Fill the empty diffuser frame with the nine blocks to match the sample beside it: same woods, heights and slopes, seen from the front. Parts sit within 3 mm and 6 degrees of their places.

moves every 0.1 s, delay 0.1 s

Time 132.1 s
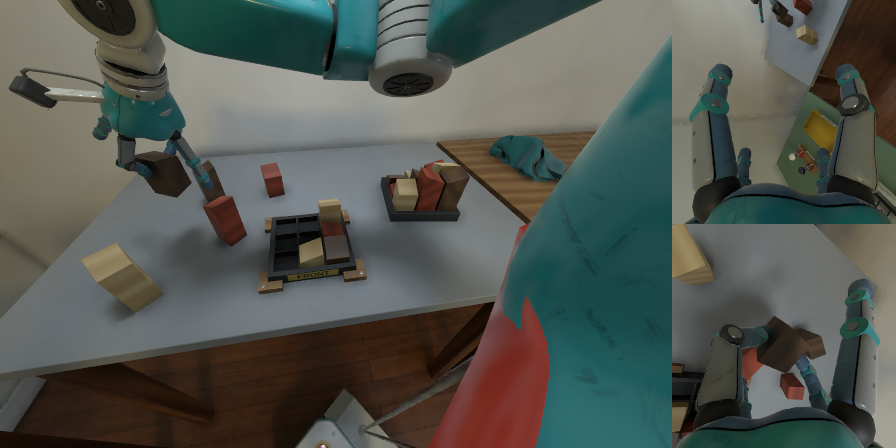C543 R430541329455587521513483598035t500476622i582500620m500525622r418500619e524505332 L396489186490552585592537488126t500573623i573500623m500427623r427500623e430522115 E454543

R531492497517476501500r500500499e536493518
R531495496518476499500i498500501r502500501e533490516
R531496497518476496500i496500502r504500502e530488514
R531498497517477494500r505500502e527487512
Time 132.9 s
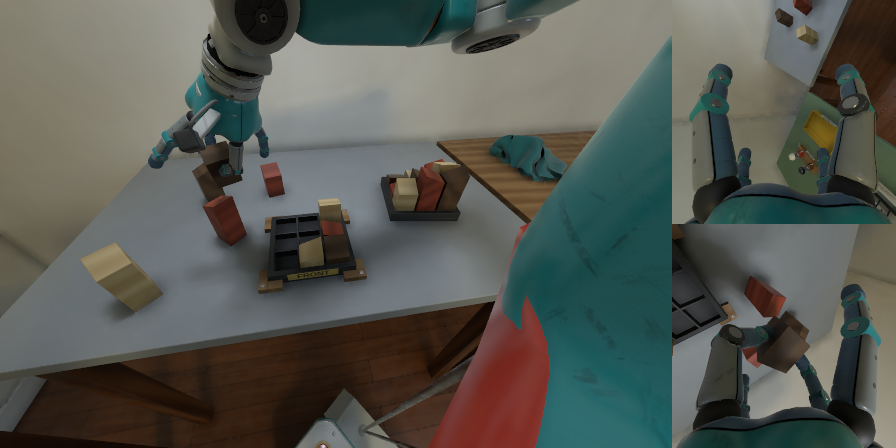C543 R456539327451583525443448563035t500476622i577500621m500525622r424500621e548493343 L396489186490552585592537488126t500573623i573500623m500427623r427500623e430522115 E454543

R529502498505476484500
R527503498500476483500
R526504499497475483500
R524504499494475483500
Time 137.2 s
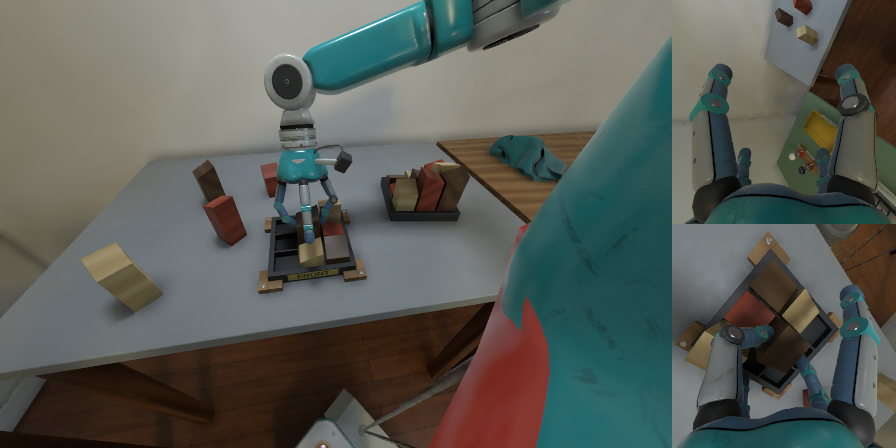C543 R485570324507594465401501484035t500476622i576500622m500525622r424500621e550495343 L396489186490552585592537488126t500573623i573500623m500427623r427500623e430522115 E454543

R500504500
R500504500
R500503500
hold
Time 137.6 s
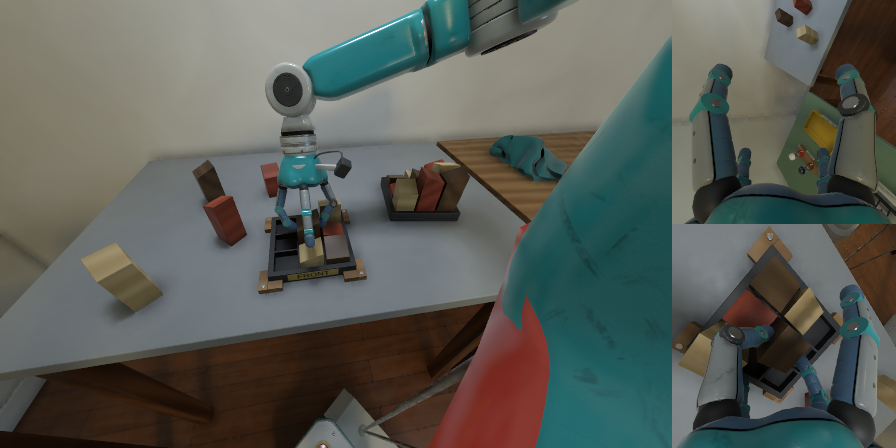C543 R485571324507594465401501484035t500476622i576500622m500525622r424500621e549496343 L396489186490552585592537488126t500573623i573500623m500427623r427500623e430522115 E454543

hold
R501501499t500512495m500483493
R501502499t500499500m500499500
R501501500t500498500m500501500e500498501
Rt500498500m500502500
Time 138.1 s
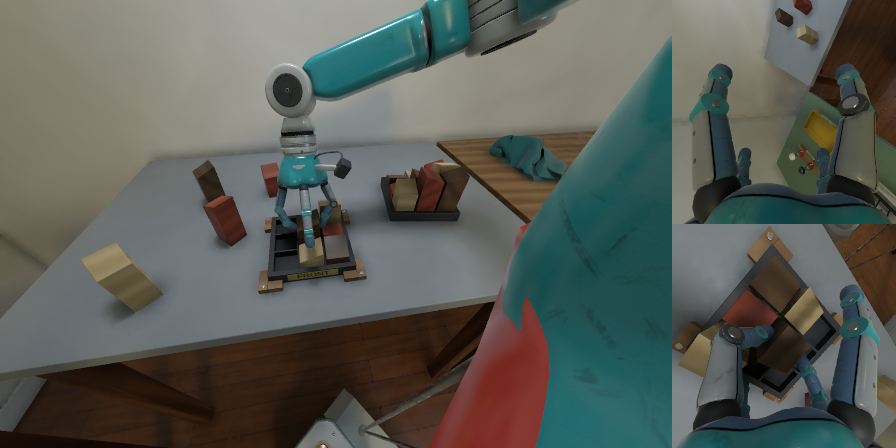C543 R485571324507594466401501484037t500475622i576500622m500526623r424500621e549496343 L396489186490552585592537488126t500573623i573500623m500427623r427500623e430522115 E454543

R500499499t500497500m500503500
R500497499t500497500m500503500
R501492499t500497500
R501485500t500495500i509500495m500504500r491500495
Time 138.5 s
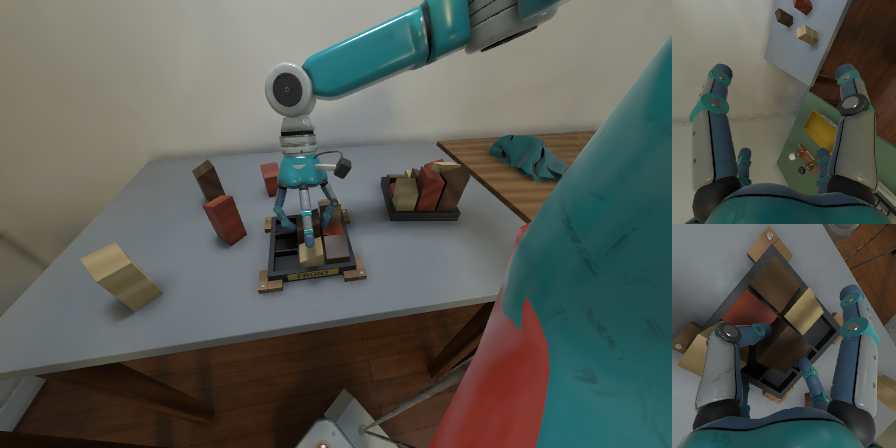C543 R485571324507594465401501484045t500471622i576500622m500530623r424500621e549494343 L396489186490552585592537488126t500573623i573500623m500427623r427500623e430522115 E454543

R501476500501500501500t500495501i512500493m500504500r486500492
R500466500501501501500i511500493
R498455501503503501500i511500492m500502500r491500494
R496448502506506502500t500499500i509500493r493500495
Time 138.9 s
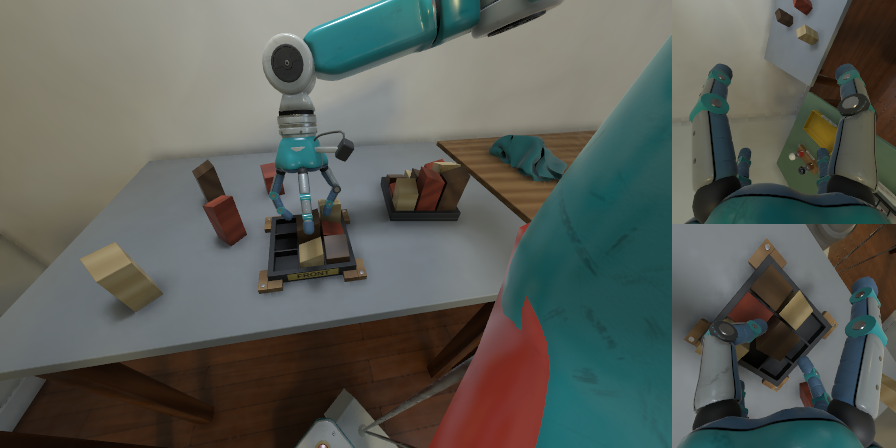C543 R485562324505594466401500485053t500467623i586500616m500533623r413500615e551490345 L396489186490552585592537488126t500573623i573500623m500427623r427500623e430522115 E454543

R493450504511511505500t500499500r494500495
R489456506515516508500i504500497m500501500r495500496
R486466507516520510500
R484476508516523511500i501500499
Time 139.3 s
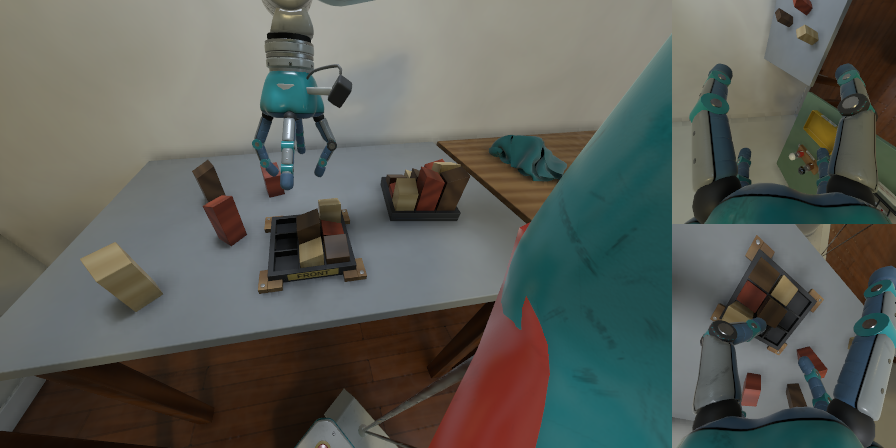C543 R481540327491598485400492504055t500466623i596500609m500534623r405500609e556477347 L396489186490552585592537488126t500573623i573500623m500427623r427500623e430522115 E454543

R483484509514524513500e504492501
R483489509512524515500
R482494510510525516500i502500498
R480497511507526517500
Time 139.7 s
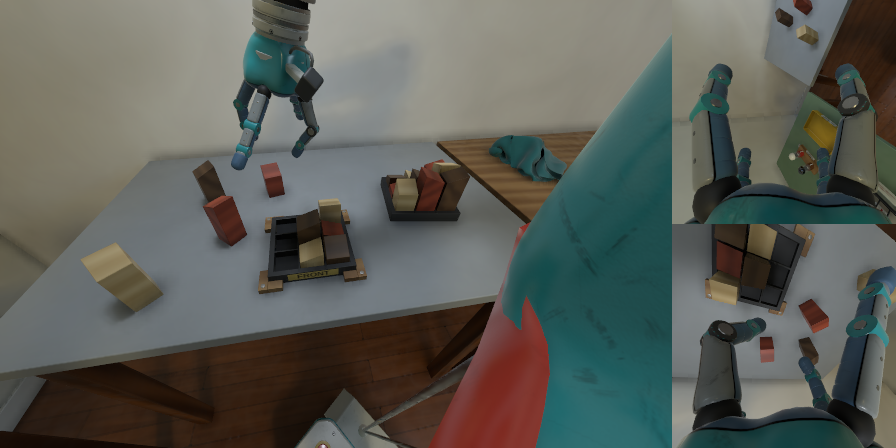C543 R473534332471595511411469534056t500465623i594500611m500535623r404500608e557476347 L396489186490552585592537488126t500573623i573500623m500427623r427500623e430522115 E454543

R479499511504525517500
R478501512501525517500
R477503513497526517500i503500497
R477505514494526517500
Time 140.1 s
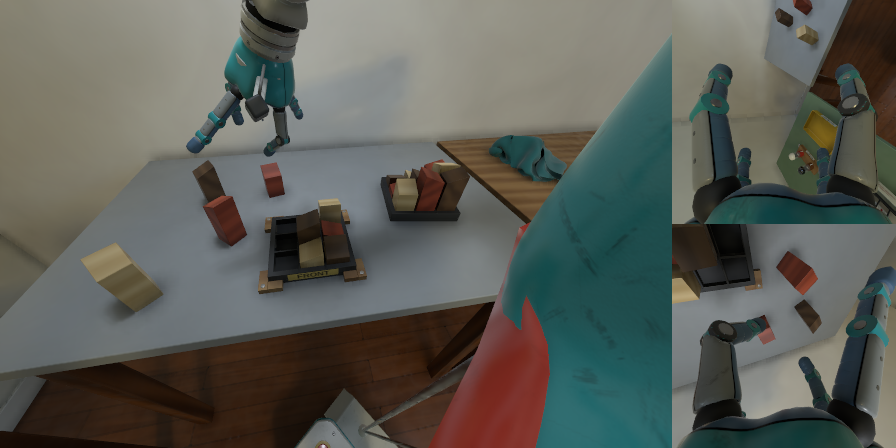C543 R463534337456585529440448561056t500465623i594500610m500535623r404500608e554485346 L396489186490552585592537488126t500573623i573500623m500427623r427500623e430522115 E454543

R476506514491525515500
R476507514489525514500
R475508515487525512500e483519493
R475510515486524511500e480517492
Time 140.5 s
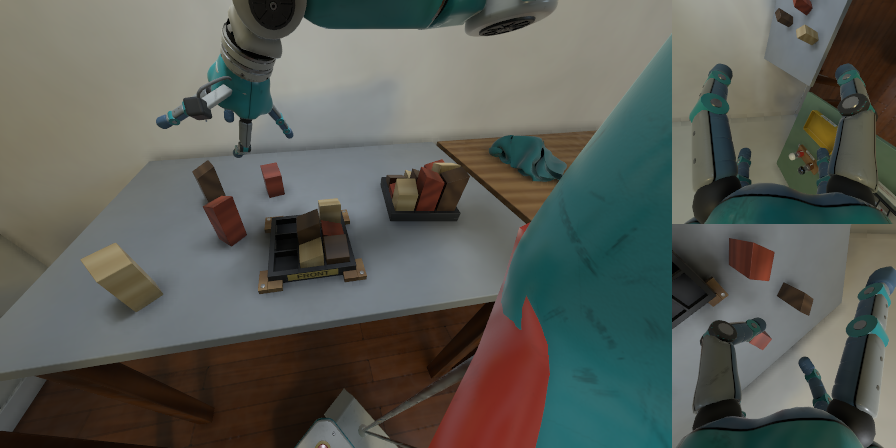C543 R454536343450580535474448582056t500465623i594500610m500535623r404500608e550492344 L396489186490552585592537488126t500573623i573500623m500427623r427500623e430522115 E454543

R474510515485524509500
R475511514484525508500
R475512514485525507500
R475513514486526506500
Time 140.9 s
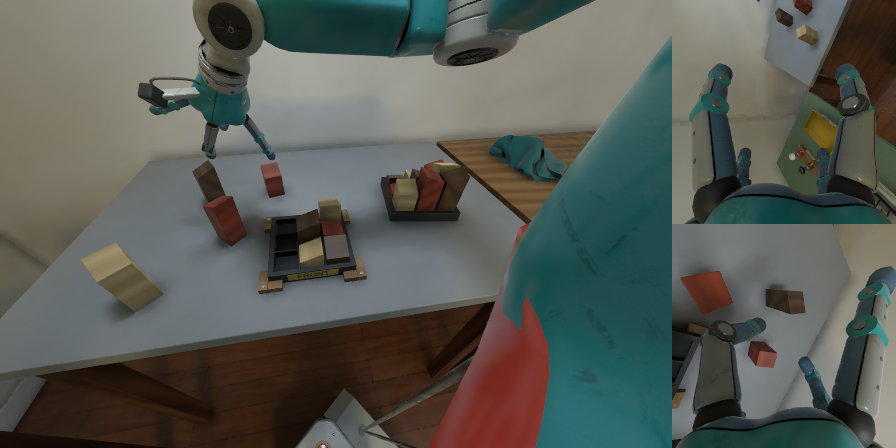C543 R441542350453581534518471594056t500465623i594500610m500535623r404500608e537501338 L396489186490552585592537488126t500573623i573500623m500427623r427500623e430522115 E454543

R474513515487526505500
R474513515488526505500
R476513513491525505500e466502484
R479512511493523504500
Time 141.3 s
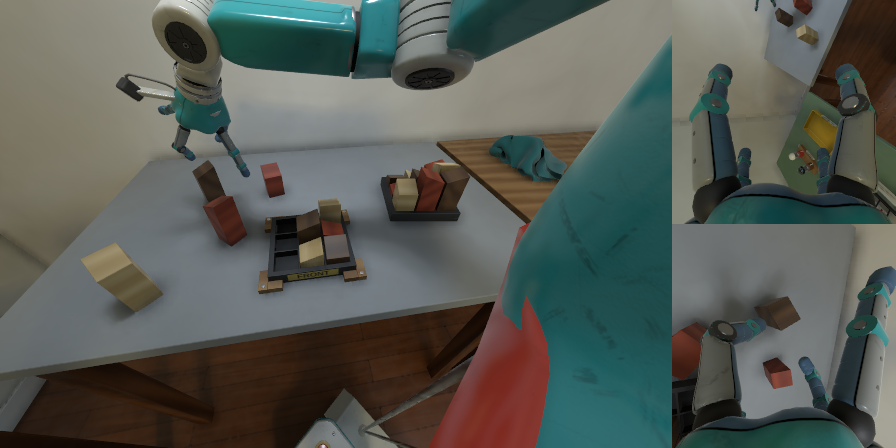C543 R432548356459584535551489585056t500465623i594500610m500535623r404500608e525504333 L396489186490552585592537488126t500573623i573500623m500427623r427500623e430522115 E454543

R483509509496519504500
R487507507498514504500
R492505505499509503500
R496502502500506501500
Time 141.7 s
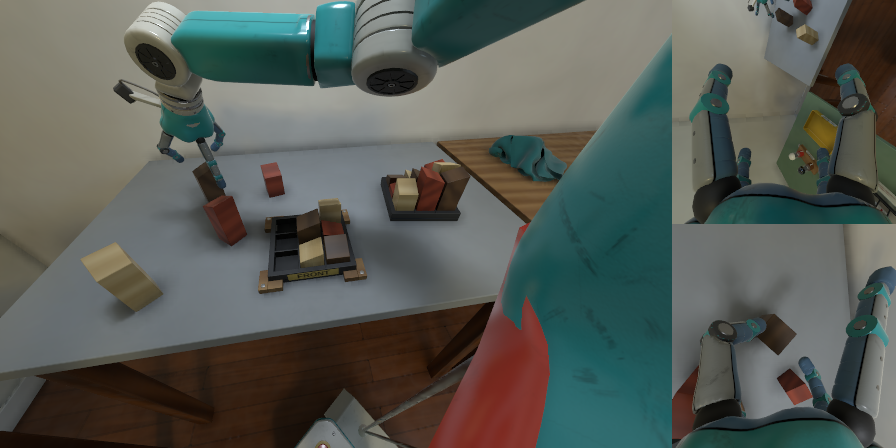C543 R423553360465585539574499567056t500465623i594500610m500535623r404500608e513504325 L396489186490552585592537488126t500573623i573500623m500427623r427500623e430522115 E454543

hold
R500499500
hold
hold
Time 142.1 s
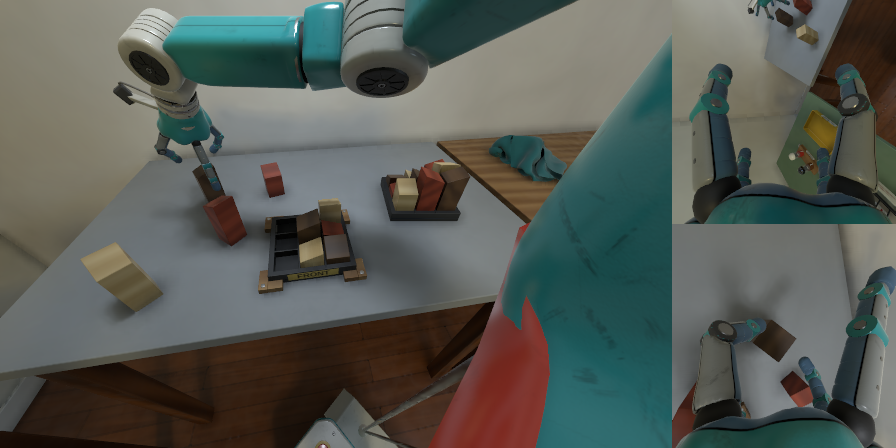C543 R423554361467585541577500564056t500465623i594500610m500535623r404500608e511504325 L396489186490552585592537488126t500573623i573500623m500427623r427500623e430522115 E454543

hold
R500504500t500503500i502500498m500497500
R500511500499500501500t500506498i500500499m500491498r503500503
R499517500t500502500i502500498m500497500r500500501
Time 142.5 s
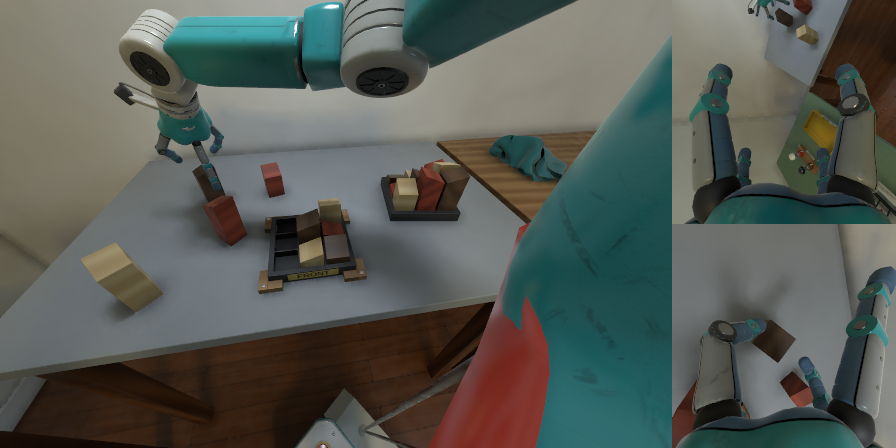C543 R423555361466585541577500564053t500467623i594500611m500533623r404500608e511504324 L396489186490552585592537488126t500573623i573500623m500427623r427500623e430522115 E454543

R499519500t500498501i503500497m500502501
R500519500t500497501i503500497r499500499
R501517500i503500497
R500512499r498500498
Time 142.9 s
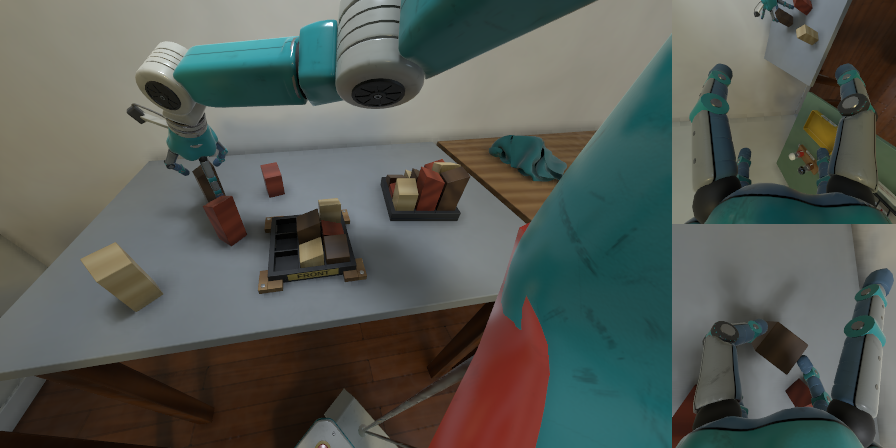C543 R422563361466585540577501564052t500467623i593500612m500532623r405500610e510506322 L396489186490552585592537488126t500573623i573500623m500427623r427500623e430522115 E454543

R500508500
R500504500
hold
hold
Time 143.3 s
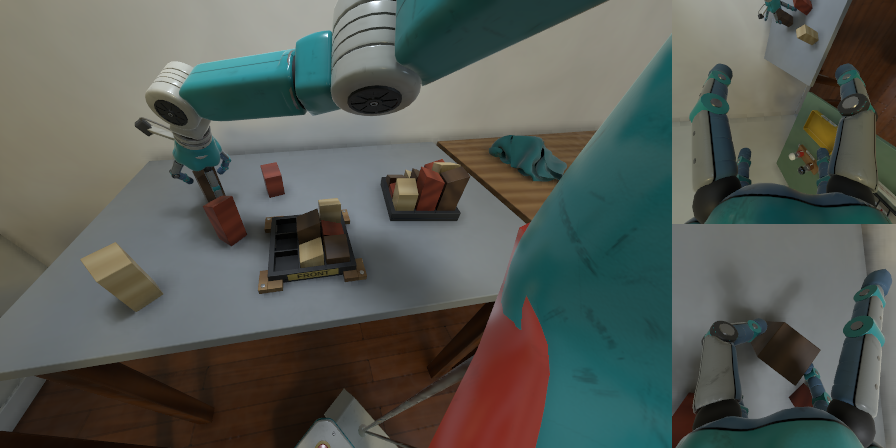C543 R422567361466585540577501564053t500467623i592500612m500533623r405500610e509507320 L396489186490552585592537488126t500573623i573500623m500427623r427500623e430522115 E454543

hold
Rt500508500i504500496m500494500
Rt500510500
Rt500505500m500494500
Rt500504500m500494500
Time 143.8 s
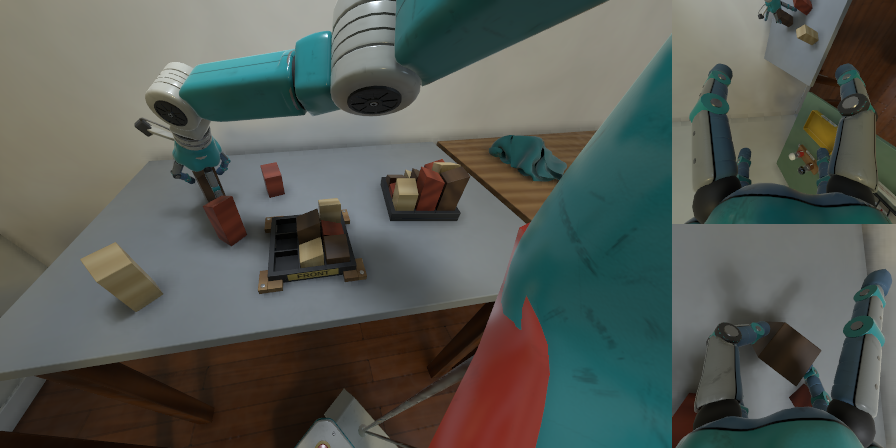C543 R422567361466585540577501564044t500473623i592500612m500530623r405500610e508507320 L396489186490552585592537488126t500573623i573500623m500427623r427500623e430522115 E454543

Rt500505499m500493498r499500499
Rt500515494i502500498m500480491r501500500
Rt500522489i499500501m500470484r503500503
Rt500519490i497500503m500473486r505500504
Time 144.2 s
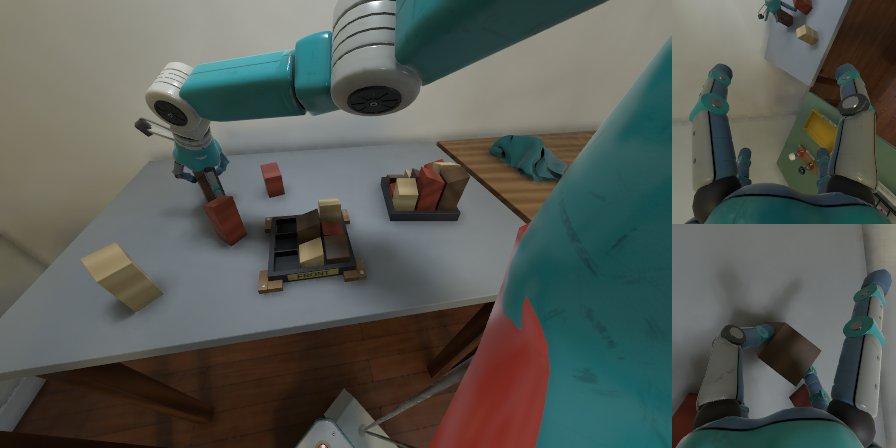C543 R422568361466585540577501564036t500476623i591500613m500526623r408500612e509507320 L396489186490552585592537488126t500573623i573500623m500427623r427500623e430522115 E454543

R502495499500498499500t500517492i496500503m500475488r505500504
R504490498501496498500t500516492i496500503m500476488r505500503
R508487496501491497500i496500503r504500503
R513487494502484496500r503500502e522499517
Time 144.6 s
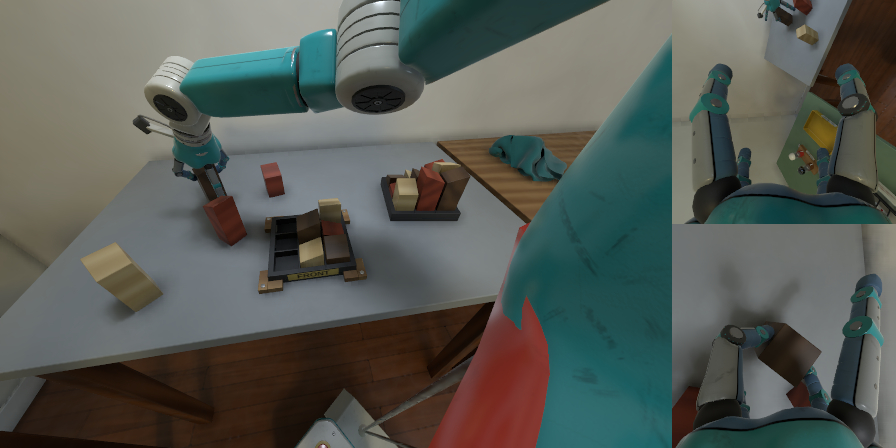C543 R423565361466585539574499567036t500477623i587500616m500526623r413500616e510507321 L396489186490552585592537488126t500573623i573500623m500427623r427500623e430522115 E454543

R516487492504479496500r504500503
R519487490507475496500t500517492m500475488r502500501
R521489488509473495500
R521489489512473495500
